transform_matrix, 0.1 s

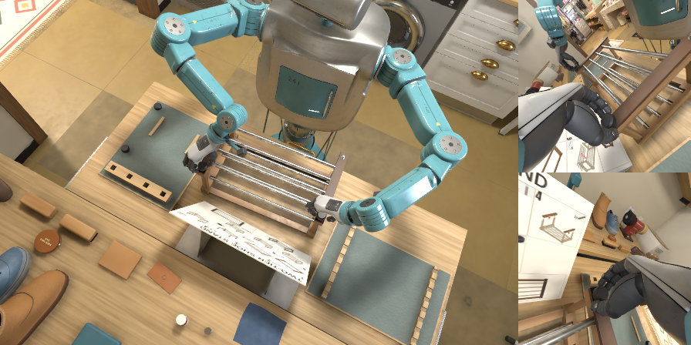R 512 -198 201, 1 0 -100, 68 -73 1, 30, tips 14 24 124, 23 70 125, 6 70 125. L 511 203 202, 0 1 -100, 12 99 1, 30, tips 15 -24 124, 24 -69 125, 7 -70 125. Base. Camera 950 121 1271, -41 -12 -90, -39 92 5
right matrix: 0.730 0.684 0.011 0.512 0.684 -0.730 0.001 -0.198 0.009 0.007 -1.000 0.201; gripper: 0.030; thumb: 0.014 0.024 0.124; index: 0.023 0.070 0.125; middle: 0.006 0.070 0.125
left matrix: -0.992 0.124 -0.003 0.511 0.124 0.992 0.015 0.203 0.004 0.015 -1.000 0.202; gripper: 0.030; thumb: 0.015 -0.024 0.124; index: 0.024 -0.069 0.125; middle: 0.007 -0.070 0.125
base: 0.000 0.000 0.000

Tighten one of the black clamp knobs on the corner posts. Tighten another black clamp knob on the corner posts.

right matrix: 0.345 0.939 0.005 0.511 0.939 -0.345 0.008 -0.198 0.009 0.002 -1.000 0.201; gripper: 0.036; thumb: 0.015 0.021 0.124; index: 0.023 0.072 0.125; middle: 0.006 0.073 0.125
left matrix: -0.939 -0.344 -0.003 0.511 -0.344 0.939 0.007 0.202 0.000 0.008 -1.000 0.203; gripper: 0.036; thumb: 0.015 -0.021 0.124; index: 0.024 -0.072 0.125; middle: 0.007 -0.073 0.125
